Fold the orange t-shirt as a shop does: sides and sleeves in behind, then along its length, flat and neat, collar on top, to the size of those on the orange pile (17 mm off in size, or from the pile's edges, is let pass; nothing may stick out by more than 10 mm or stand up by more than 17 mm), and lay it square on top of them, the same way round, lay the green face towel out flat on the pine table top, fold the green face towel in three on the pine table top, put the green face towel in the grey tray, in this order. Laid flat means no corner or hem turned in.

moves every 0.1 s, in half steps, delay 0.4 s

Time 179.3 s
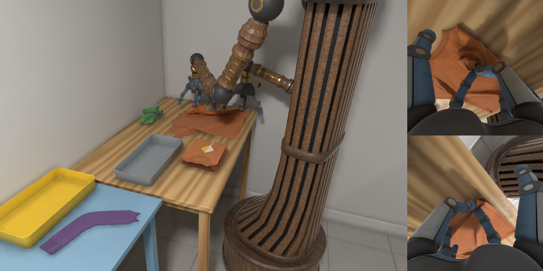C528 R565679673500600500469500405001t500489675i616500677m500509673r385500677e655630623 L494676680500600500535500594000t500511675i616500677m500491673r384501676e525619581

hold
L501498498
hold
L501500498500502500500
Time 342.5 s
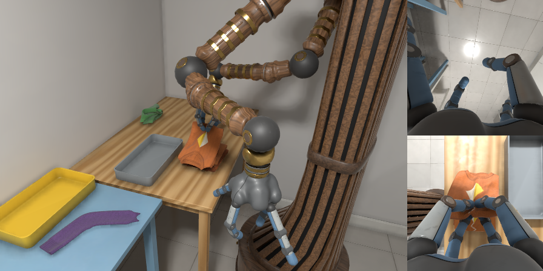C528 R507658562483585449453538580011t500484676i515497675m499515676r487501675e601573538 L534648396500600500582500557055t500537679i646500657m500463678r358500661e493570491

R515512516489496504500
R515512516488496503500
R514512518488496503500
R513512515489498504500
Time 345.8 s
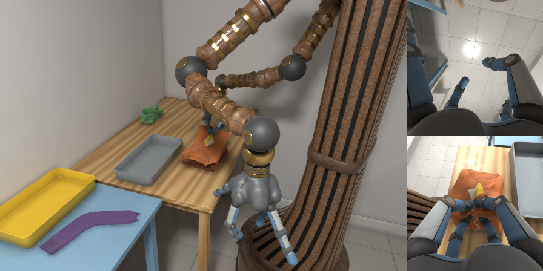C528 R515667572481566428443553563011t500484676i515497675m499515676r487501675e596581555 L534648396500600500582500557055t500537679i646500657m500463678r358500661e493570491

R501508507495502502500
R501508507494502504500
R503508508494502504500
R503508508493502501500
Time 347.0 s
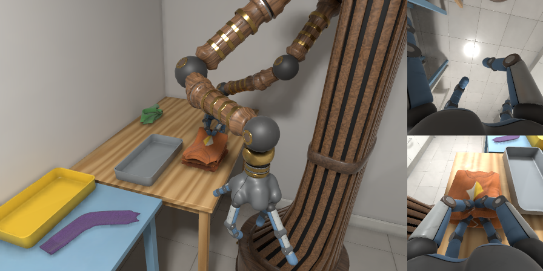C528 R514673577476554420443559557011t500484676i515497675m499515676r487501675e592584566 L534648396500600500582500557055t500537679i646500657m500463678r358500661e493570491

R504510506495504502500
R505508504494504504500
R503508504494502504500
R503508504494502504500
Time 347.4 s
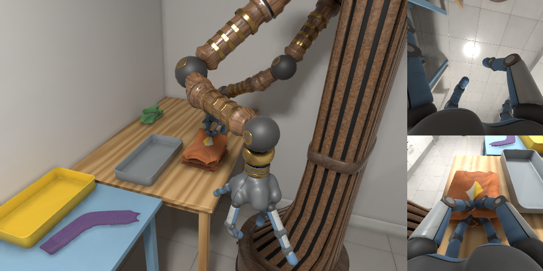C528 R514675578473549417443561555011t500484676i515497675m499515676r487501675e591585570 L534648396500600500582500557055t500537679i646500657m500463678r358500661e493570491

R503508504493502501500
R500508504495502502500
hold
hold
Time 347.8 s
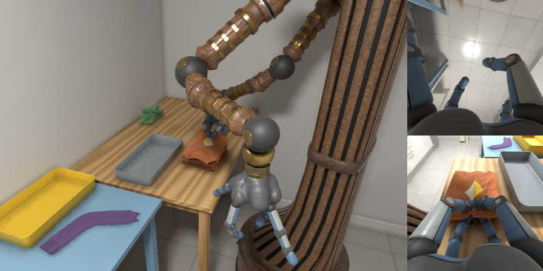C528 R514677579471545415443563553011t500484676i515497675m499515676r487501675e590586574 L534648396500600500582500557055t500537679i646500657m500463678r358500661e493570491

R503500499i489504494
hold
hold
R503500499498500499500
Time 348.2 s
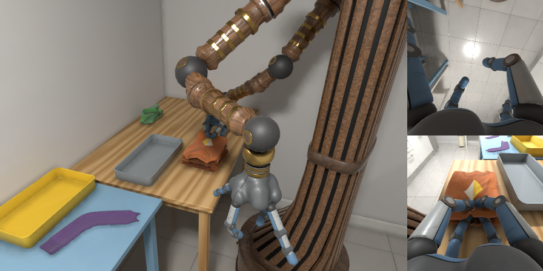C528 R513679580469541414443564551011t500484676i515496675m500514676r487500675e590587578 L534648396500600500582500557055t500537679i646500657m500463678r358500661e493570491

hold
hold
hold
hold
R503498499
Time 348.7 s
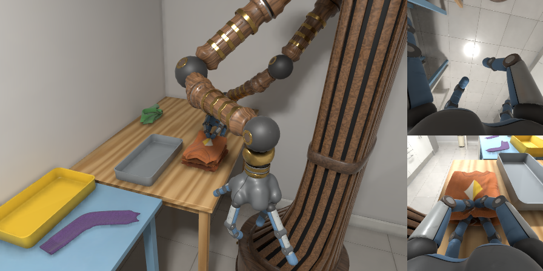C528 R513679579469541414443564551011t500484676i515496676m500515676r487500675e590587578 L534648396500600500582500557055t500537679i646500657m500463678r358500661e493570491

R503496499t500505497i491504495m500491495r507500496
R501494498t500499500i499504499m500499499r499500500
R499494497t500491502i509504502m500509502r489500503
R499494497t500492503i509504503m501509503r490499504
R500494500t500488503i514504503m501515503r484499504
R500494500498502499500t500495501m501512503r490500503
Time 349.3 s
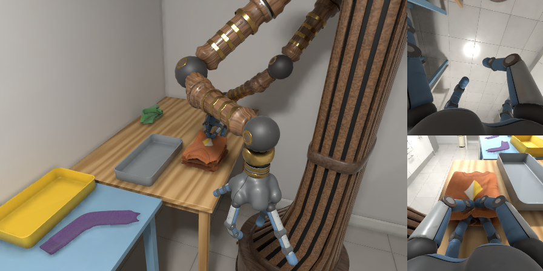C528 R513679579469541414443564551011t500484676i515496676m500515676r487500675e590587578 L534648396500600500582500557055t500537679i646500657m500463678r358500661e493570491

Rt500493500i509500501m500516502r486500502
R503496499t500498500i501499500m499511502r491500501
R503496499t500494500i505499500m499516502r486500501
R503496499t500497500i502500500m498512502r491501500
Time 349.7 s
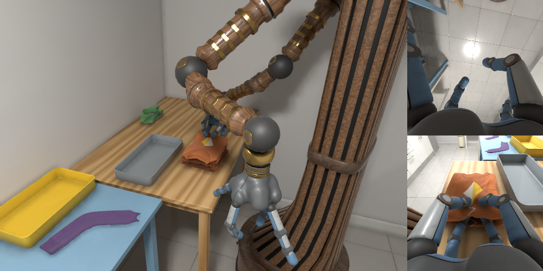C528 R513678579469541414443565551032t500473679i527500679m501524678r475500678e589586577 L534648396500600500582500557055t500537679i646500657m500463678r358500661e493570491

R503496499t500492500i507500500m498515501r488501500
R503496499t500497500i503500500m498510501r493501500
R502496501t500493500i508500500m498513500r489501500
Rt500496500i504500500m498510500r493501500
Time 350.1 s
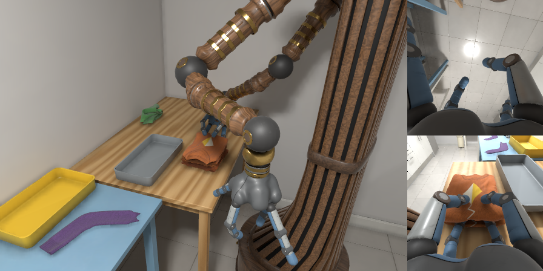C528 R513677579469541414444565551049t500467679i533500679m501536679r463499679e589586576 L534648396500600500582500557055t500537679i646500657m500463678r358500661e493570491

R504498502t500491500i509500500m499513500r489500500
R505498503t500496500i504500500m499510501r493500500
R505498504t500493500i508500500m498512500r490500500e493496501
R505498504i505500500r494501500
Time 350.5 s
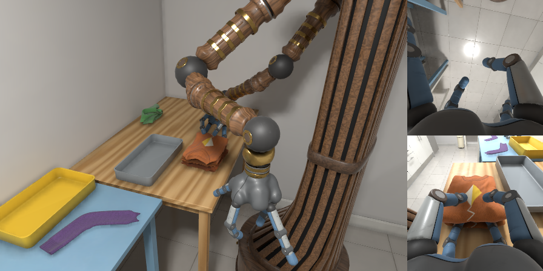C528 R512676579469541414444565551062t500462679i538500679m500544679r456500679e589586576 L534648396500600500582500557055t500537679i646500657m500463678r358500661e493570491

R506498510t500494500i506500500m498510500r493501500
R509498513t500496500i505500500m498509501r494501500
R510498516t500496500i504500500
R509498518t500496500i504500500m498508501r495501500
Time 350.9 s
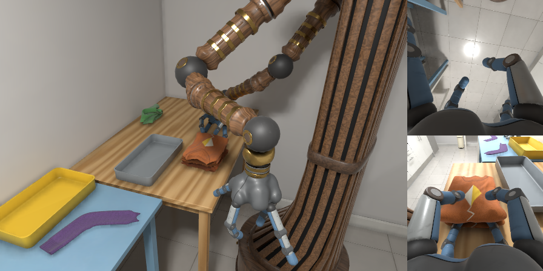C528 R513675579469540414444565551081t500453679i546500679m500553678r446500678e589585575 L534648396500600500582500557055t500537679i646500657m500463678r358500661e493570491

R510500520i503500500m498506501r497501501
R509498518m498503501r503500501
R509498518503500499500m500498501r506499501
R511496519m501493500
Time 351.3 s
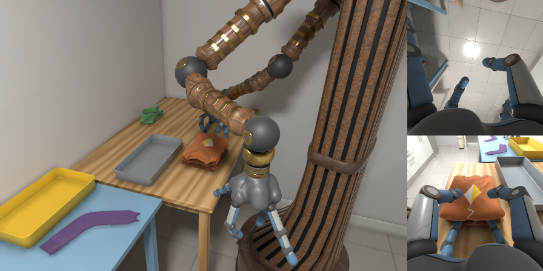C528 R513674581469540414444565551090t500448679i552500679m500558678r442500678e589586576 L534648396500600500582500557055t500537679i646500657m500463678r358500661e493570491

R510496520503500499500m502492500
R510496520
R509496518503500499500
R508496515504500500500
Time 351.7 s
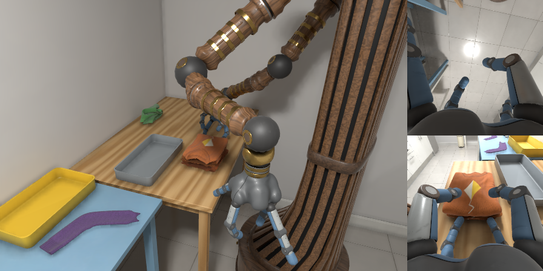C528 R515674586469542414444565552097t500445679i555500679m499562679r443500679e589586578 L534648396500600500582500557055t500537679i646500657m500463678r358500661e493570491

R506492512507500499500
R505488509511500496500
R505482504512500494500
R505478504512500494500
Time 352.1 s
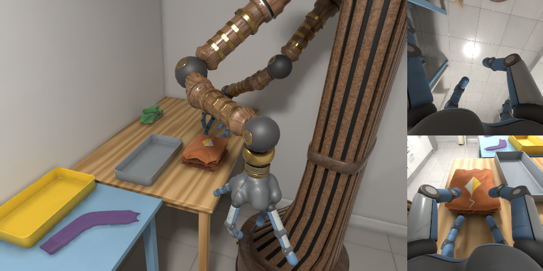C528 R517674590469544415445564553090t500445679i555500679m500555679r445500679e589587579 L534648396500600500582500557055t500537679i646500657m500463678r358500661e493570491

R505476504512498497500
R505476504512498497500
R504484502
hold
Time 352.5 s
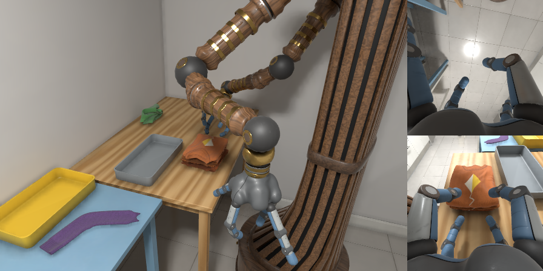C528 R517671592470551419447561558090t500445679i555500679m500555679r445500679e590586574 L534648396500600500582500557055t500537679i646500657m500463678r358500661e493570491

hold
hold
hold
hold
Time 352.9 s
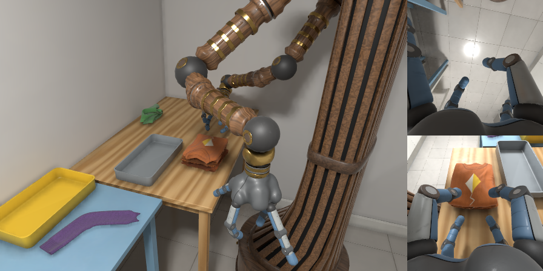C528 R518668593472557423447558562090t500445679i555500679m500555679r445500679e591585569 L534648396500600500582500557055t500537679i646500657m500463678r358500661e493570491

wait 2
R503494499504498500500
R502488496509496500500
R501486494513496502500
R499486493515494501500
R500484491517492502500
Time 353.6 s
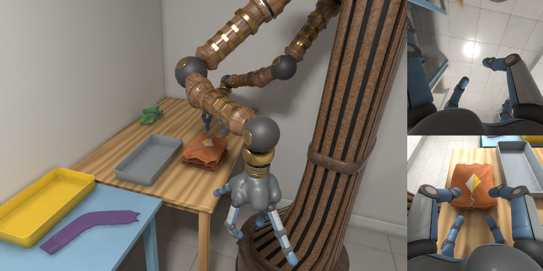C528 R518668593472557423447558562090t500445679i555500679m500555679r445500679e591585569 L534648396500600500582500557055t500537679i646500657m500463678r358500661e493570491

R499482488519492502500e510492469
R498482486521492501500
R498482486521490501500
R499482484521488501500
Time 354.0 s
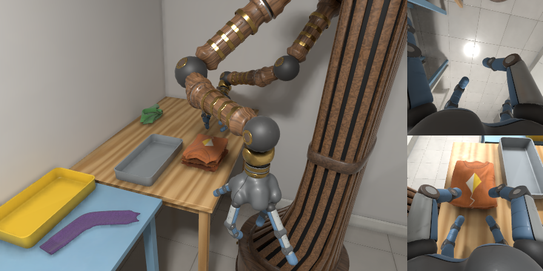C528 R517665592475564427445552565090t500445679i555500679m500555679r445500679e593585565 L534648396500600500582500557055t500537679i646500657m500463678r358500661e493570491

R498484481524490501500
R495486478526490501500
R495488478526488501500
R496490476524486501500
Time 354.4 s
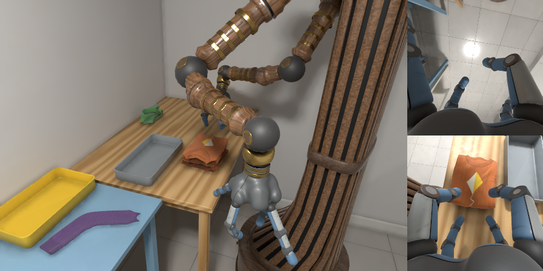C528 R517662590479574437440541569090t500445679i555500679m500555679r445500679e597584557 L534648396500600500582500557055t500537679i646500657m500463678r358500661e493570491

R496492476525486499500
R494494475526484497500
R493494472524482496500
R493494468523482498500
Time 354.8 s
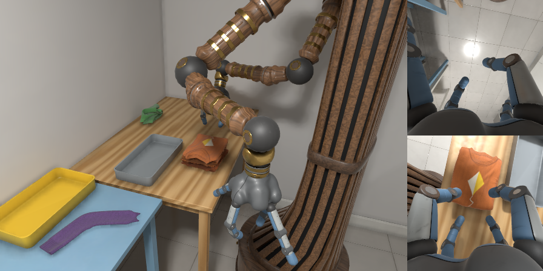C528 R515660585483585451433527570090t500445679i555500679m500555679r445500679e604584551 L534648396500600500582500557055t500537679i646500657m500463678r358500661e493570491

R491494467523484498500
R491496467522484495500
R493496468521484497500
R493496468519486498500
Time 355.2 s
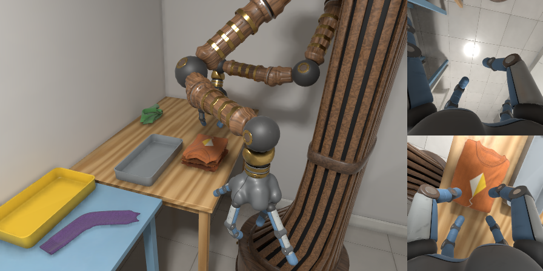C528 R514659581489593464426516566090t500445679i555500679m500555679r445500679e609585548 L534648396500600500582500557055t500537679i646500657m500463678r358500661e493570491

R493498468517486497500
R493498472517488497500
R494498475516490499500
R495496478512490499500
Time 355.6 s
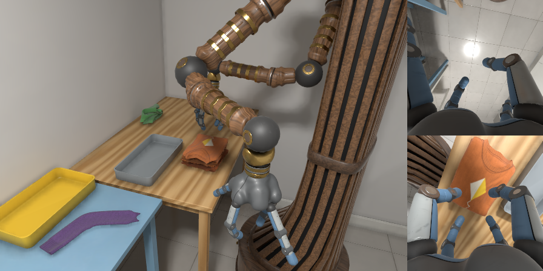C528 R512658574495598480419508558090t500445679i555500679m500555679r445500679e611585546 L534648396500600500582500557055t500537679i646500657m500463678r358500661e493570491

R498498481510492498500
Re495492491
R504498497502498501500
hold
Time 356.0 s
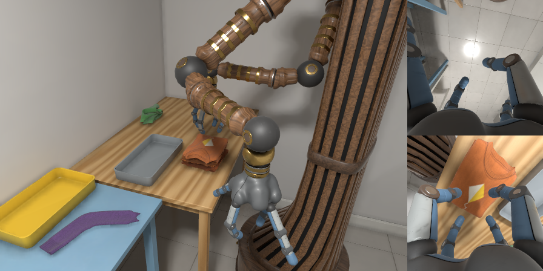C528 R510658567499600495413501549090t500445679i555500679m500555679r445500679e612585545 L534648396500600500582500557055t500537679i646500657m500463678r358500661e493570491

hold
Ri501500500r499500500
Rt500492502i513500502m500508502r487500502
Rt500478504i538500503m500525504r463500503
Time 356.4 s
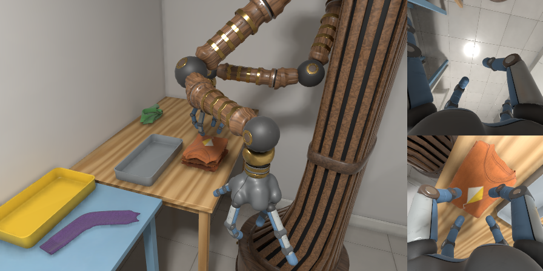C528 R509658565500600500411500545090t500445679i555500679m500555679r445500679e612584544 L534648396500600500582500557055t500537679i646500657m500463678r358500661e493570492

Rt500460503i573500489m500543502r427500489
Rt500457498i567500483m500541498r433500483
Rt500472496i544500482m500531495r456500482
Rt500484496i518500489
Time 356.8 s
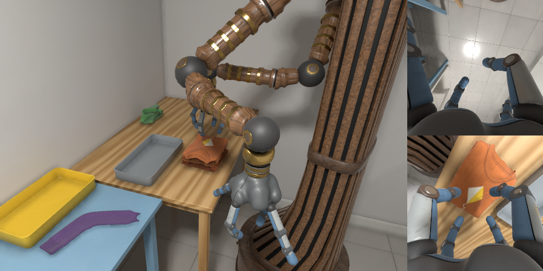C528 R509658565500600500411500545099t500440680i562500681m500559681r438500681e612584544 L534648396500600500582500557055t500537679i646500657m500463678r358500661e493570491

Rt500492498i513500490r486500489
Ri510500492
Rt500501500
R501498498t500504500m500498500
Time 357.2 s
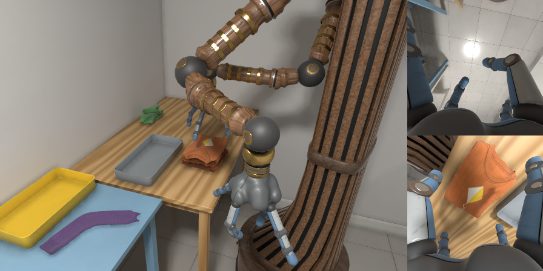C528 R509658565500600500411500545191t500395680i635500666m500606680r365500667e612584544 L534648396500600500582500557055t500537679i646500657m500463678r358500661e493570491

R501498494
R500498491t500505500m500495500
R499498488500498500500t500504501i499500501m500495501r501500501
R499500488t500501500i501500500m500499500r500501500
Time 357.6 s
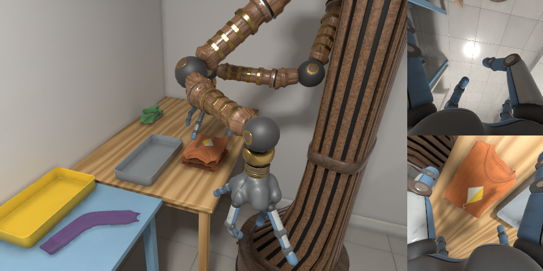C528 R509658565500600500411500545195t500390679i645500658m500609679r354500658e612584544 L534648396500600500582500557055t500537679i646500657m500463678r358500661e493570491

R499500488500498500500t500503500m500497500r500501500
R499500488m500496500r499500500
R498500486499498502500t500504500
R498500486499496502500t500503500m500496500
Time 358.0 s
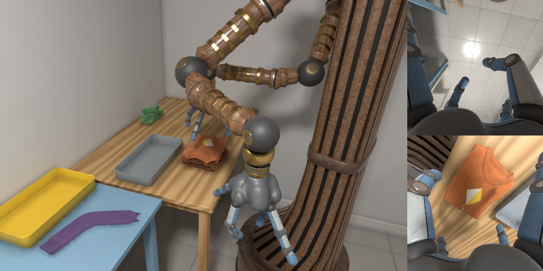C528 R508658563500600500410500544189t500396679i646500658m500604679r354500658e611583543 L534648396500600500582500557055t500537679i646500657m500463678r358500661e493570491

R498500486t500503500
R496500485500498500500t500507500m500497500
R497502483500496500500t500503500m500497500
R499504484t500506500m500497500
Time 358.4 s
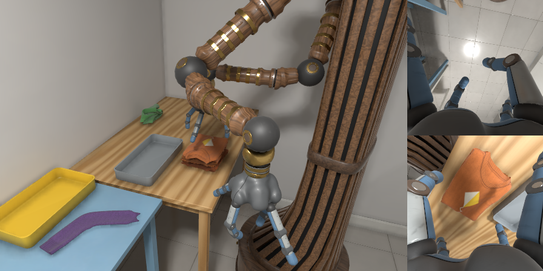C528 R507658560500600500410500543181t500399679i645500658m500600679r354500657e611583543 L534648396500600500582500557055t500537679i646500657m500463678r358500661e493570491

R498504486500498500500t500501500m500497500
R498502486500496500500t500506500m500492500
R499504488t500498500i500500499m500498500
R499504488500496500500t500503501i498500501m500493501r502500501
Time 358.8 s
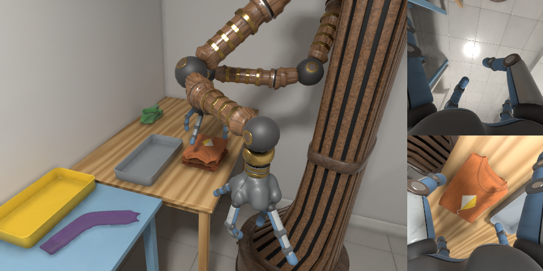C528 R506659556500600500409500541171t500405679i645500658m500596679r355500658e610582542 L534648396500600500582500557055t500537679i646500657m500463678r358500661e493570491

R500504487t500501500i501500499m500498500r499500499
R499504488499496502500t500508499m500493499
R498506490499496502500t500510499m500492499
R500506491500496500500t500509499m500491499r497500497
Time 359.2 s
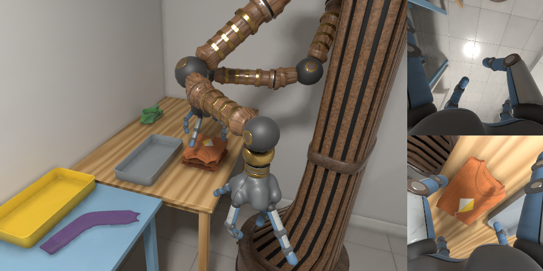C528 R505660553500600500408500539163t500408679i643500660m500591679r355500658e609581542 L534648396500600500582500557055t500537679i646500657m500463678r358500661e493570492

R500506491t500507500m500495500
R499508493500498500500t500505500m500495500
R501508494t500498500m500498500
R503510495t500498500i501500499m500492500r498500498
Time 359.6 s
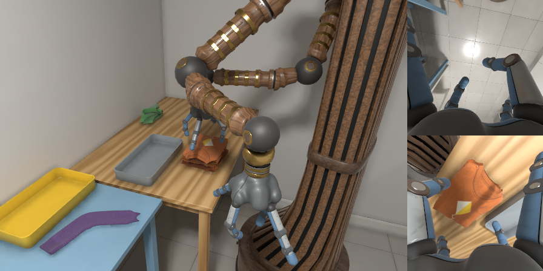C528 R504662551500600500407500536149t500416679i643500661m500584679r356500660e608581542 L534648396500600500582500557055t500537679i646500657m500463678r358500661e493570492

R502512496i503500497m500498500r496500497
R502516496t500506500m500495500
R500518496t500512500m500495500e492494498
R500518496t500512500e492494498
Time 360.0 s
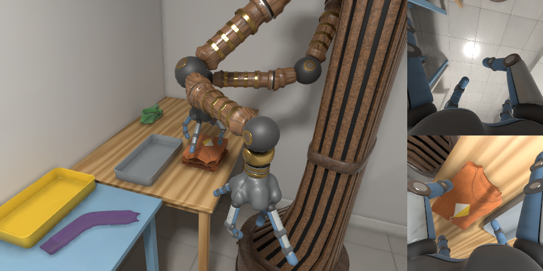C528 R504664549501600500406500535137t500421679i643500660m500577679r358500661e607581542 L534648396500600500582500557055t500537679i646500657m500463678r358500661e493570492

R503516495t500504500m500495500e492496503
R504516497t500504500m500495500e493498505
R503516499t500505500m500495500e493500505
R503516499m500495500e491500505
